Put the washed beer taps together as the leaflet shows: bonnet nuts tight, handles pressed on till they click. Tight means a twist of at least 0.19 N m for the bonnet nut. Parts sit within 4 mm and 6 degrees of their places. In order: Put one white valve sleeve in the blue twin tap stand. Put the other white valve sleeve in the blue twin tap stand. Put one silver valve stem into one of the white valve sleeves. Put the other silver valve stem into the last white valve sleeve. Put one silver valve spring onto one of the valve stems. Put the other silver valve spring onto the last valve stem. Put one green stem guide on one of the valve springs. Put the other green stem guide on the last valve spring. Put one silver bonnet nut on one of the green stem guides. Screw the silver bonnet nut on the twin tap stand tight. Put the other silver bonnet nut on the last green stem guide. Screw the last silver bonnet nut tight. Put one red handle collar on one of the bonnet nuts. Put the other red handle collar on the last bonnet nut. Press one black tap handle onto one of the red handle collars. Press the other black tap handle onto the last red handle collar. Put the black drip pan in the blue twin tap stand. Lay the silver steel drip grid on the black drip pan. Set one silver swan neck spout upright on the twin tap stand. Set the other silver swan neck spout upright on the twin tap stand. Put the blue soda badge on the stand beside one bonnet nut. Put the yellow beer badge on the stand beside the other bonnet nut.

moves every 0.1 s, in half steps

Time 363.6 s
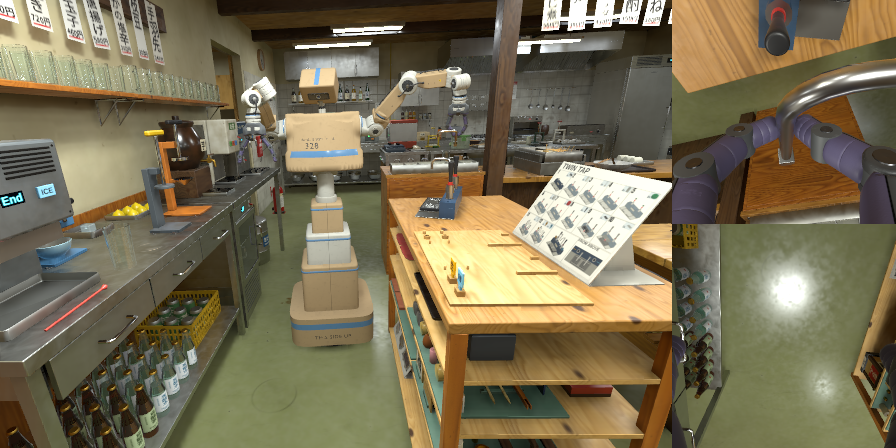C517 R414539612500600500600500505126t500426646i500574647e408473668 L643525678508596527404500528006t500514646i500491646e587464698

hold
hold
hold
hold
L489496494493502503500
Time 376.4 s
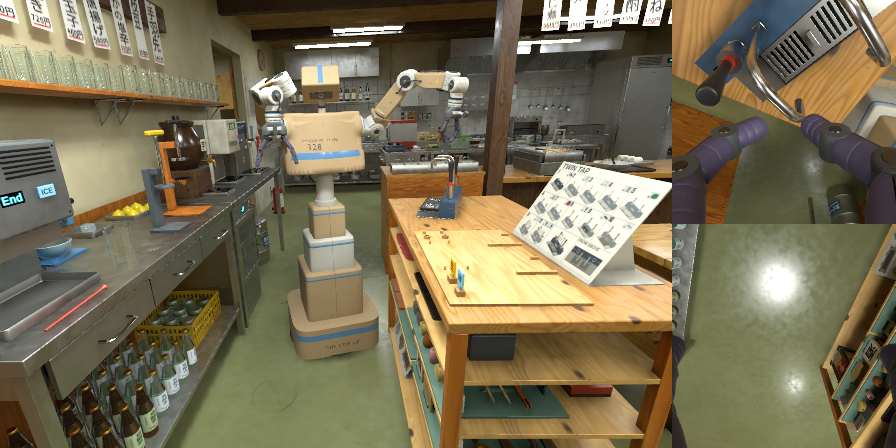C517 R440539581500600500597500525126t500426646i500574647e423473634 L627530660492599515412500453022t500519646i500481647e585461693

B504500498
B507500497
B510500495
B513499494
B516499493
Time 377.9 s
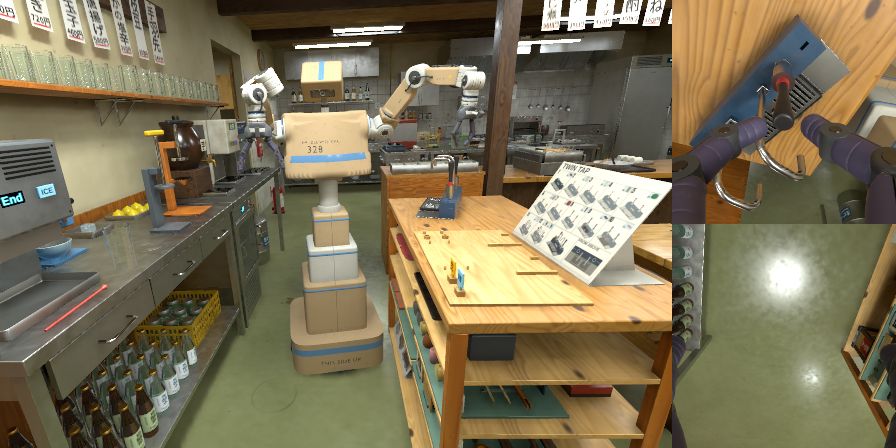C517 R430539552500600500599500513126t500426646i500574647e419473606 L625530608494599516407500464022t500519646i500481647e587461646

B540499480
B542498480
B542498480
B542498479
B543498479
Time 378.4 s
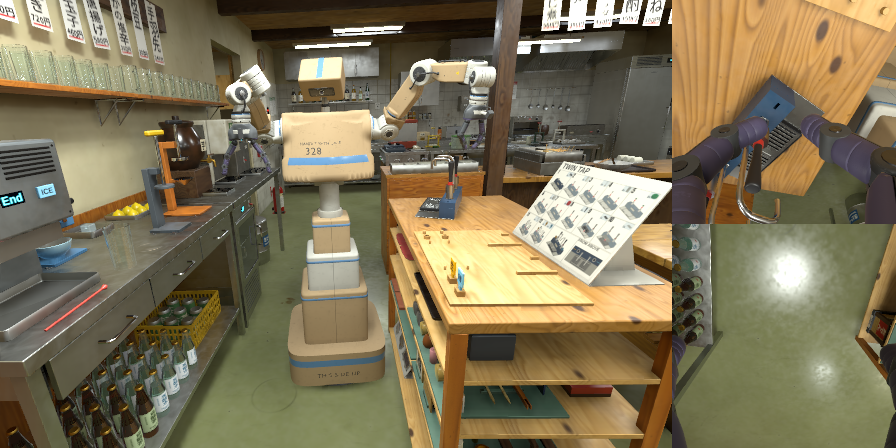C517 R421539533500600500600500505126t500426646i500574647e415473589 L621530574495599516404500472022t500519646i500481647e586461615

B545498478
B546498478
B545498478
B544498478
B545498478
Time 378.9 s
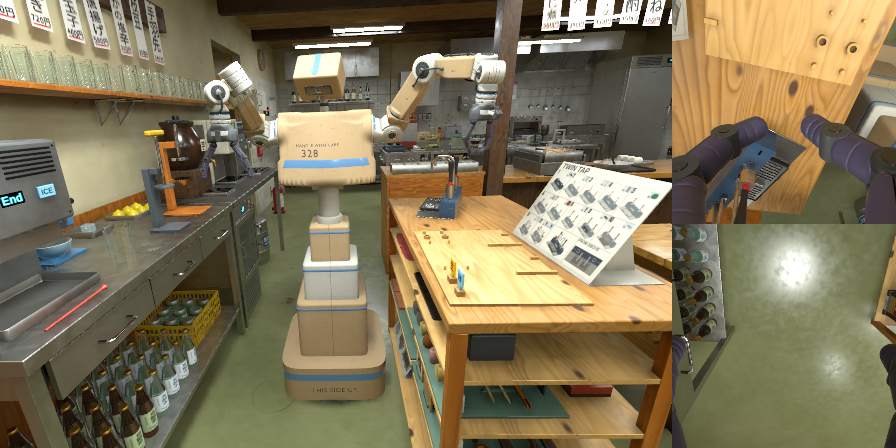C517 R410539514500600500600500497126t500426646i500574647e409473570 L612530538496599517402500480022t500519646i500481647e581461582

B545498479
B544498479
B542499479
B542499479
B542498480
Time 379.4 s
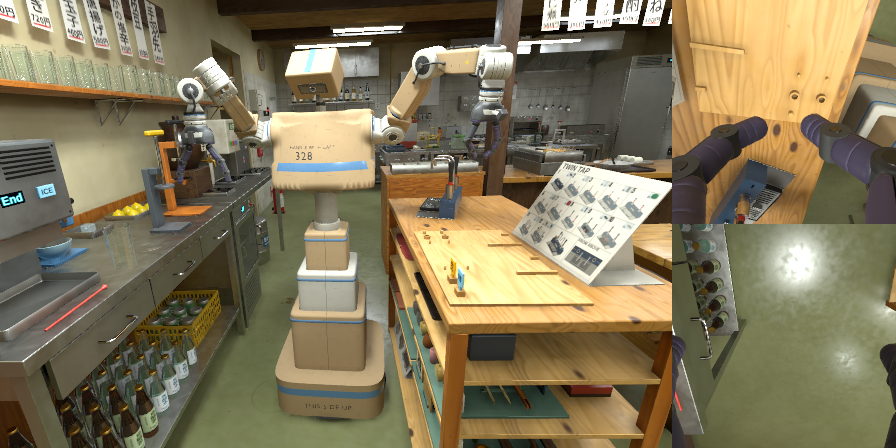C517 R399539497500600500599500489126t500426646i500574647e402473553 L602530504498599517401500488022t500519646i500481647e574461551

B541498481
B538498481
B537498482
B534499484
B532499484
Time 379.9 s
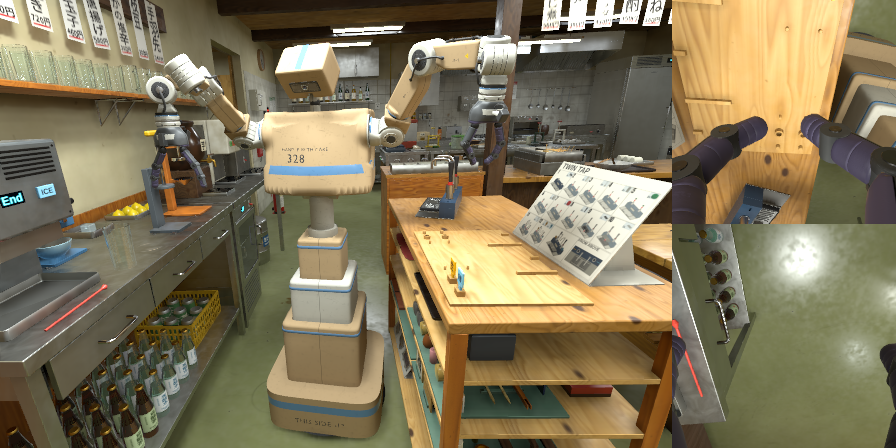C517 R387539482500600500598500482126t500426646i500574647e394473538 L590530475499599517400500495022t500519646i500481647e566461524

B531499485
B529499486
B525499488
B523499489
B521499490
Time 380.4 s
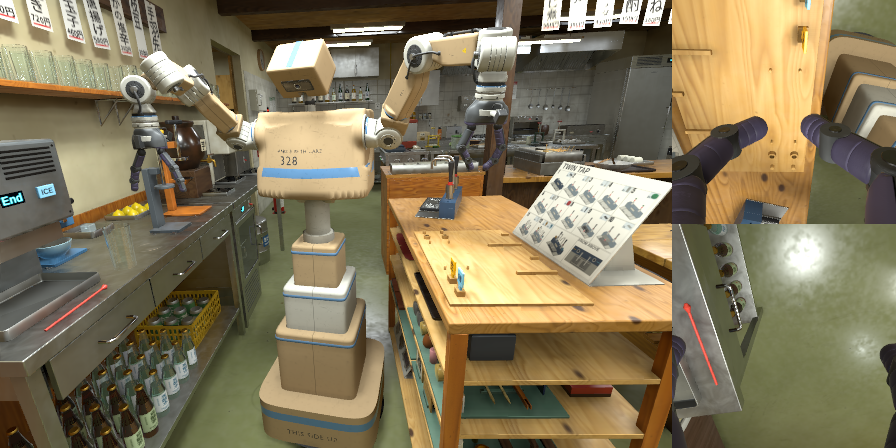C517 R378539472500600500597500477126t500426646i500574647e388473527 L581530455500599517400500500022t500519646i500481647e559461505

B518500491
B516500492
B513499494
B510500495
B507500496
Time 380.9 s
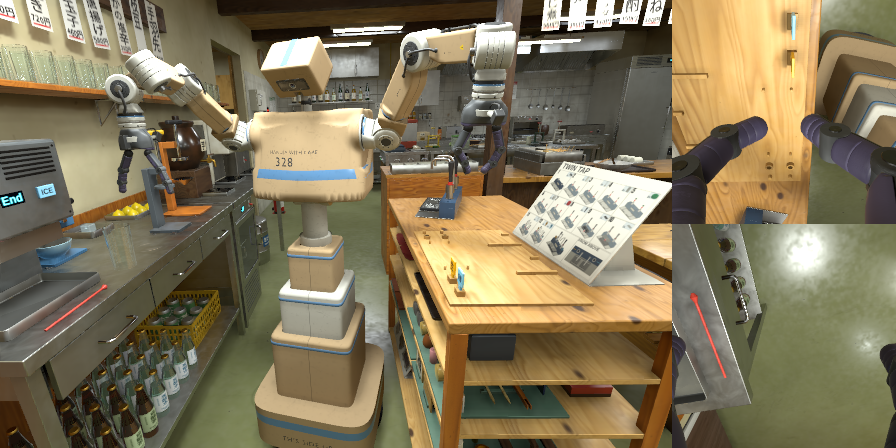C517 R373539467500600500597500474126t500426646i500574647e385473522 L575530444500599517400500503022t500519646i500481647e555461494

hold
hold
hold
hold
hold
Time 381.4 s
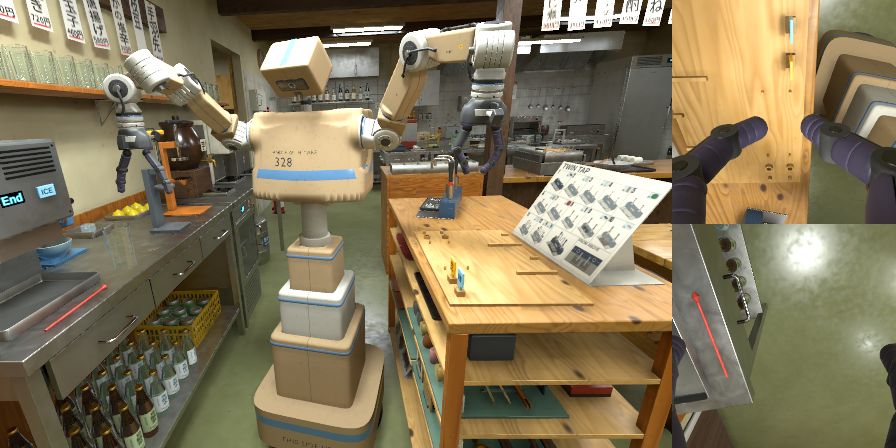C517 R373539467500600500597500474126t500426646i500574647e384473522 L575530443500599517400500503022t500519646i500481647e554461493

hold
hold
hold
L497518504
L495542503
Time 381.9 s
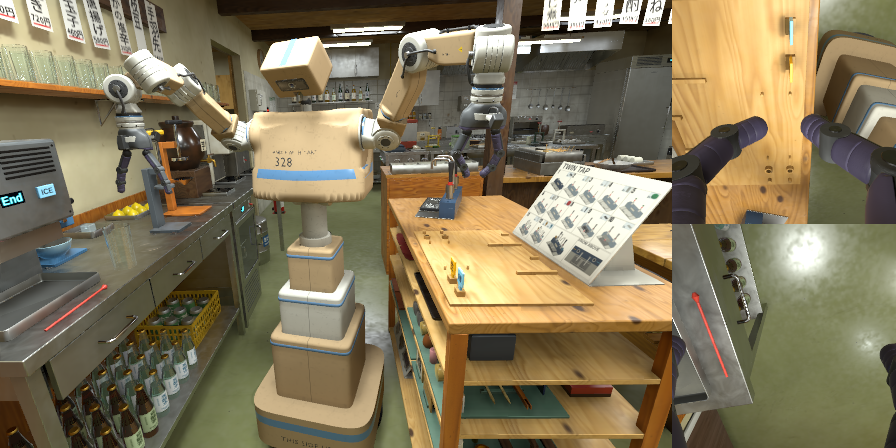C517 R373539467500600500596500474126t500426646i500574647e384473522 L575534443500599517400500503022t500519646i500481647e554462493

L493564503
L491580502
L491588502500502500500
L493590503
L494588501498502500500
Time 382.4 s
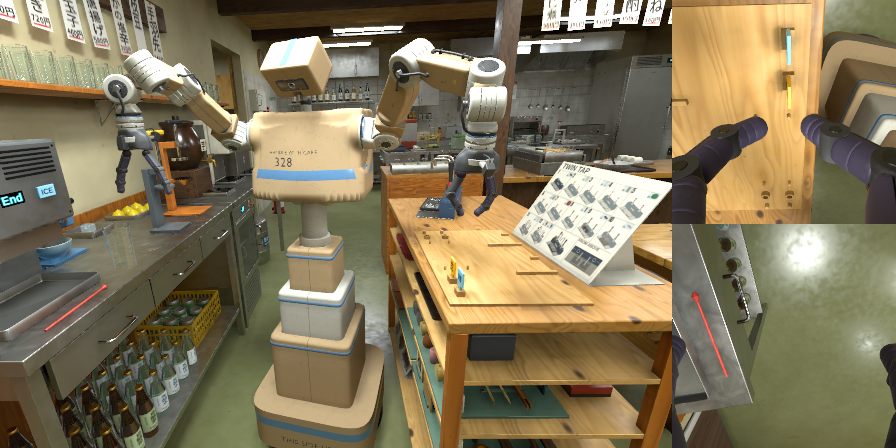C517 R373539467500600500597500474126t500426646i500574647e384473522 L573557443500598518400500504022t500519646i500481647e546470484

L492590500
L491588502498502500500
L491584502
L493570503
L495554503
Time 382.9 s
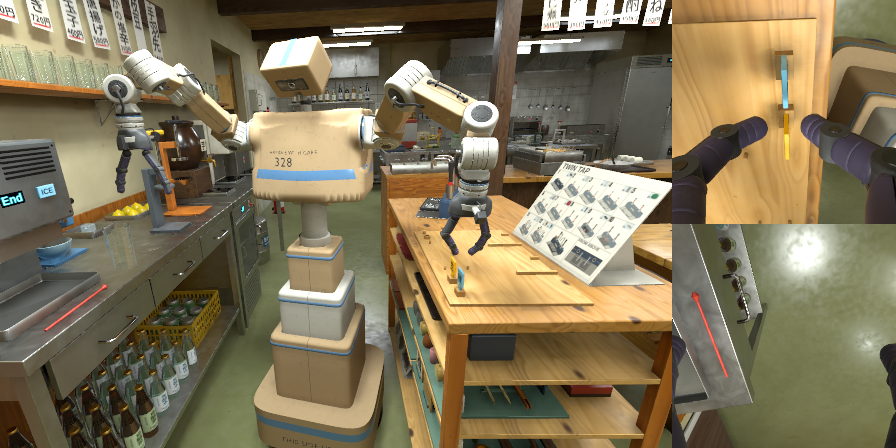C517 R373539467500600500597500474126t500426646i500574647e384473522 L571581442501598518400500505022t500519646i500481647e543484475

L497536504
L497522504
L497510504
hold
hold
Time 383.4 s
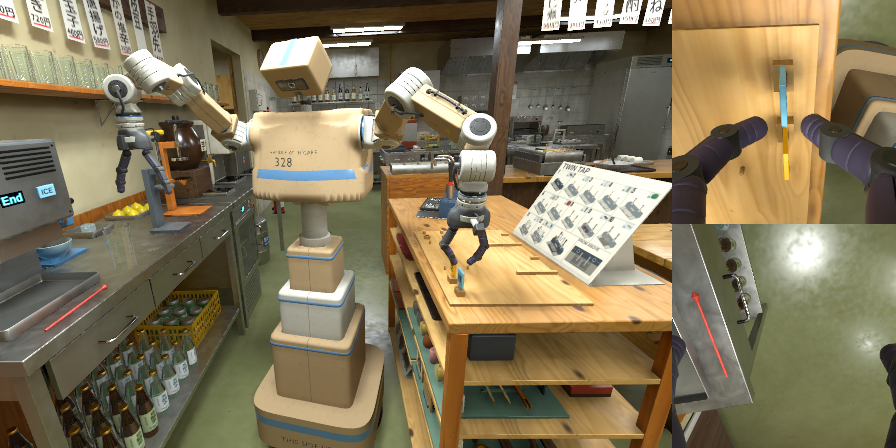C517 R373539467500600500597500474126t500426646i500574647e384473522 L571585442501598517400500505022t500519646i500481647e542488474

L500510502
L500526502500502498500
L500530502
L500524502
L499518504e500528492
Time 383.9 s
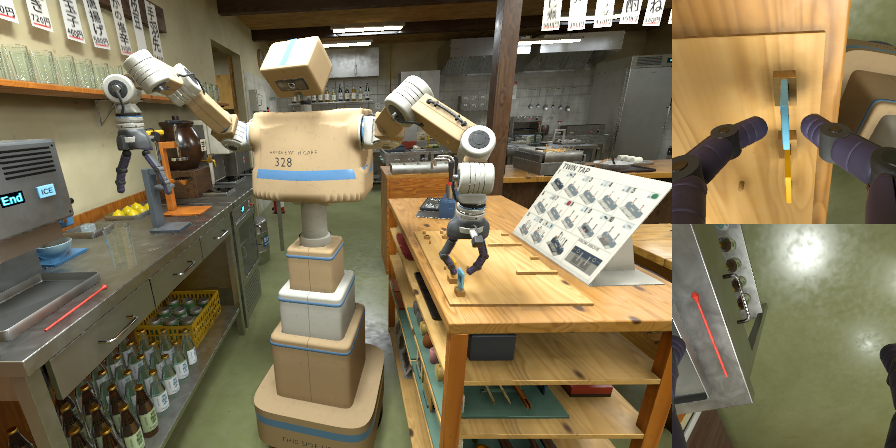C517 R373539467500600500597500474126t500426646i500574647e384473522 L571592442502598518400500506022t500519646i500481647e542492472

L499512504e497524493
L497504504e501514496
Le500508498
hold
Lt500495500i500505500
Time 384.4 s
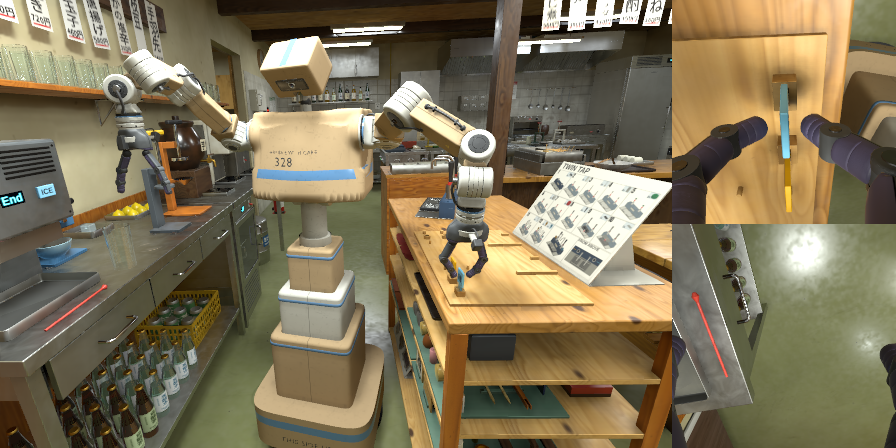C517 R373539467500600500597500474126t500426646i500574647e384473522 L571594442502598518400501506021t500519646i500481647e541495471

hold
Lt500495500i500505500
Lt500495500i500505500
Lt500495500i500505500
Lt500495500i500505500
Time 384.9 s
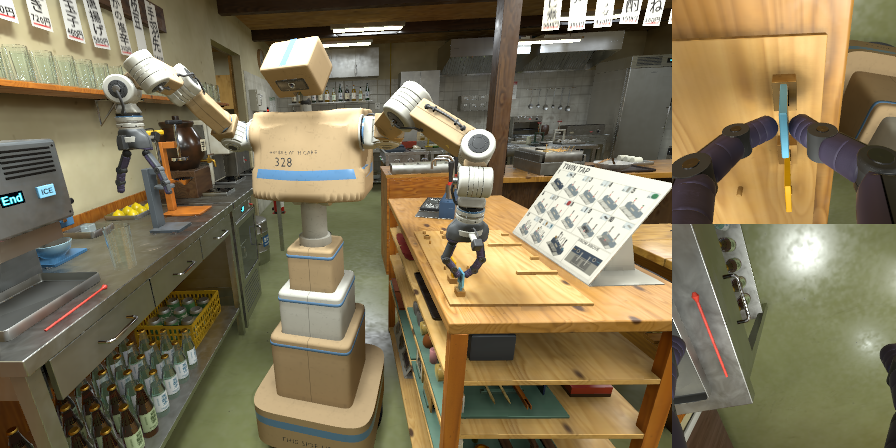C517 R373539467500600500597500474126t500426646i500574647e384473522 L571594442502598518400501506005t500511646i500489647e541495471

Lt500495500i500505500
Lt500495500i500505500
Lt500493497i500511495
Lt500486492i500523487
Lt500480488i500531480
hold
Lt500480489i500530482
